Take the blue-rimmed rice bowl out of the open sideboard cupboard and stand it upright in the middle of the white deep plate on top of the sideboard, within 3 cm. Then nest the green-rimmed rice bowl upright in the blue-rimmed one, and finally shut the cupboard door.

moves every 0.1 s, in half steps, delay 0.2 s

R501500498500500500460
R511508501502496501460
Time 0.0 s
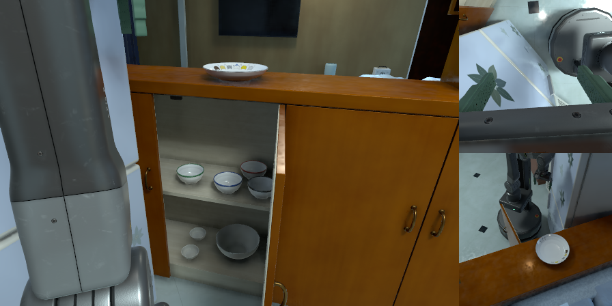C525 R451510408500600500550500413110e460469317

R526524506507490504460
R544542511511484505500
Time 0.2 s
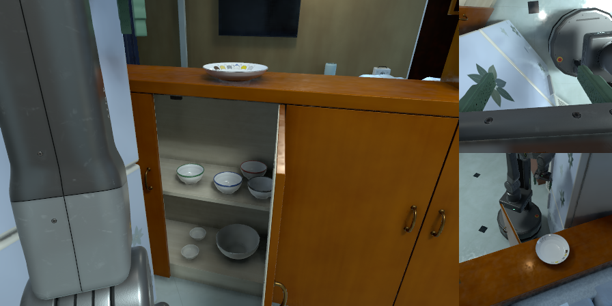C525 R451510408500600500551500414110e460469317

R557558515514478507460
R564568523519472507460
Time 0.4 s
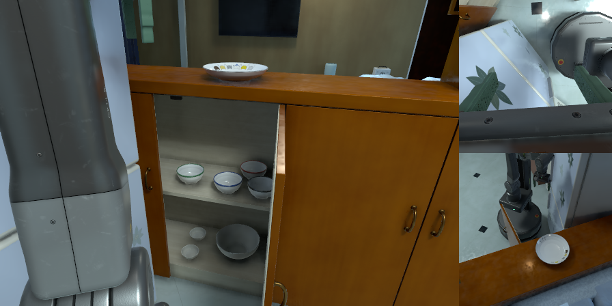C525 R454514409498600503555504416091e461468316

R566574529520470505466
R564576532521470502500
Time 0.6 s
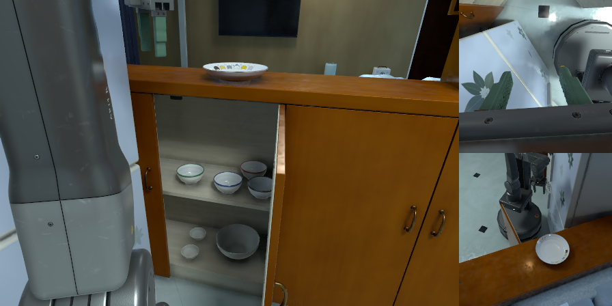C525 R461521411495599509562510422051e462468314

R560578537522470500500
R554578540521470499500
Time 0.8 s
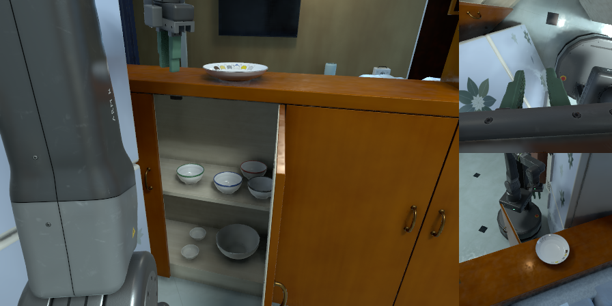C525 R468529414491598515571517431028e463468313

R549578545521468499500
R543578548521468497500
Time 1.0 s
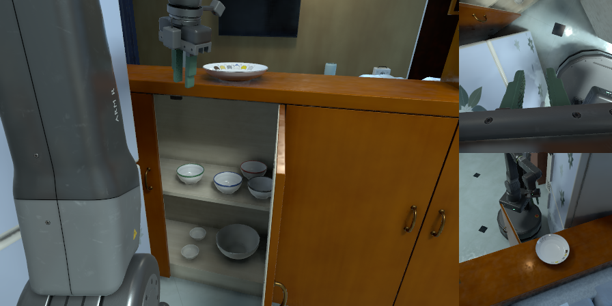C525 R475538419489597522578522441028e463468315

R537578550521470495500
R532578556521470495500
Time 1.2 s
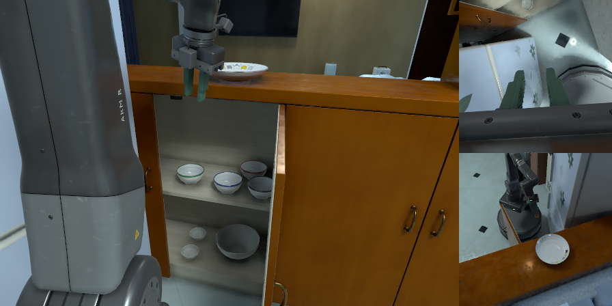C525 R480547424486595528585526453028e464469319

R525578562521470495500
R515578568521470493500
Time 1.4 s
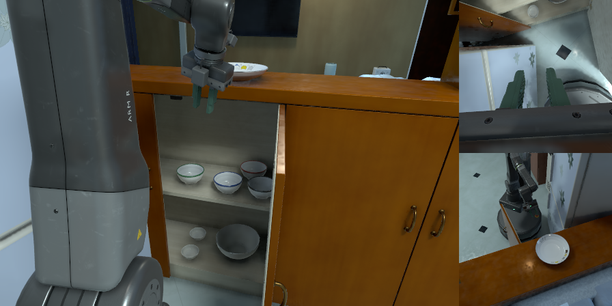C525 R484556430485593534590527466028e466470325

R509578572521470493500
R505578574521470493500
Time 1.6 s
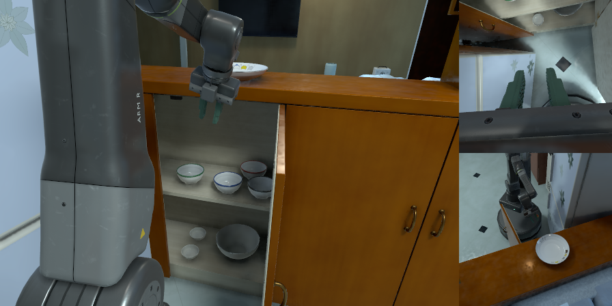C525 R486565437482590539594527478028e468471333

R502580572521470493500
R502582568522472491500
